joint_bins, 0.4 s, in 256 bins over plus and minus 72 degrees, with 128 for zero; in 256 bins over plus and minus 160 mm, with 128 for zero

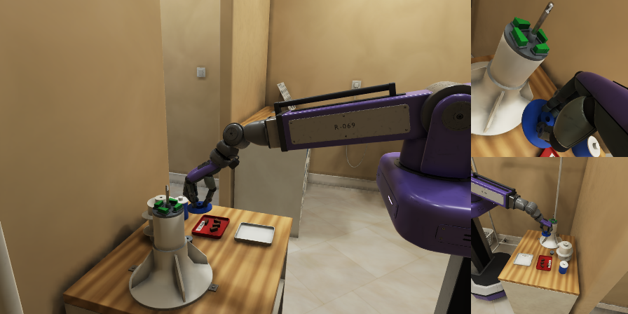R joints 7 77 15 23 -46 -40, 627 -5 185, 0 0 -100, 93 36 0, 17, tips 16 31 121, 21 62 123, 4 64 123, -12 58 120, -28 60 108. Torso joints 700. Camera 303 723 584, 27 -91 -30, -96 -29 2

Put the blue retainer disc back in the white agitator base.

115 148 131 103 116 169 5 128 128 128 128 128 128 128 128 128 128 128 128 128 128 128 128
